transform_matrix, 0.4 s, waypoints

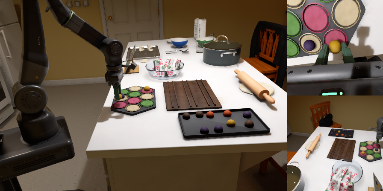R 417 -17 63, 0 0 -100, -50 -86 0, 30. Base. Camera 151 -953 503, 35 84 -42, 91 -42 -7
matrix: 0.864 -0.504 -0.002 0.417 -0.504 -0.864 -0.001 -0.017 -0.001 0.002 -1.000 0.063; gripper: 0.030
base: 0.000 0.000 0.000

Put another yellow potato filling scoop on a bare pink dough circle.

matrix: 0.864 -0.504 -0.002 0.418 -0.504 -0.864 -0.001 -0.017 -0.001 0.002 -1.000 0.042
